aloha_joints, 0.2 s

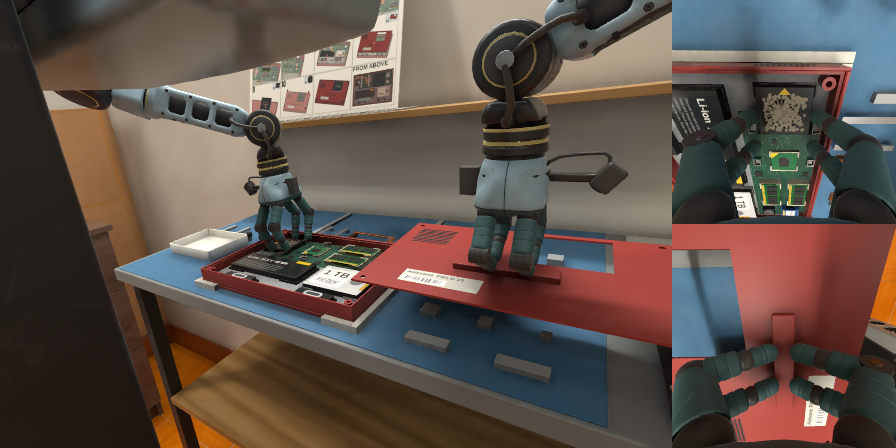R joints 86 56 -126 134 -121 65 86, 287 -181 877, 0 1 -100, -100 0 0, 9, tips 19 -13 108, 19 13 109, -19 13 109, -19 -13 109. L joints 52 63 -85 110 -113 64 49, 383 244 836, -1 -11 -99, 100 0 -1, 53, tips 19 34 131, 19 -34 131, -19 -34 131, -19 33 131. Torso joints 781. Base. Camera -114 -250 1073, 76 57 -30, 57 -81 -11
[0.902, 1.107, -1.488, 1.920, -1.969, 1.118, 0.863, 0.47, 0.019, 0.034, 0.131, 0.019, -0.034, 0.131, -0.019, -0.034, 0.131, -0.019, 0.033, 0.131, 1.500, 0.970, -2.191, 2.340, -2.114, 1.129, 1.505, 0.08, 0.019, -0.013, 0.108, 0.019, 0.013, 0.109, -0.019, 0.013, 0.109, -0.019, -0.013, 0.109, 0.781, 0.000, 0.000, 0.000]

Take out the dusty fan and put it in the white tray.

[0.901, 1.106, -1.489, 1.918, -1.970, 1.116, 0.862, 0.44, 0.018, 0.034, 0.131, 0.019, -0.029, 0.131, -0.019, -0.029, 0.131, -0.019, 0.029, 0.131, 1.501, 0.972, -2.191, 2.342, -2.114, 1.129, 1.505, 0.00, 0.019, 0.003, 0.093, 0.019, -0.009, 0.088, -0.019, -0.009, 0.086, -0.019, 0.009, 0.084, 0.781, 0.000, 0.000, 0.000]
